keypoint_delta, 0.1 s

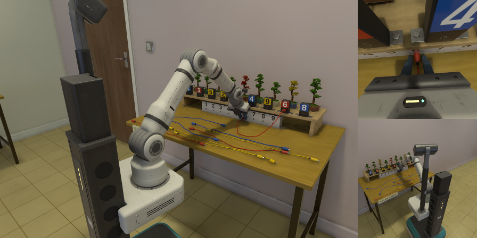R 365 535 1376, 38 82 43, 75 0 -66, 26. Base. Camera 568, -1 36 93, 100 4 0

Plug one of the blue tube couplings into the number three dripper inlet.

R497494498 B500500500
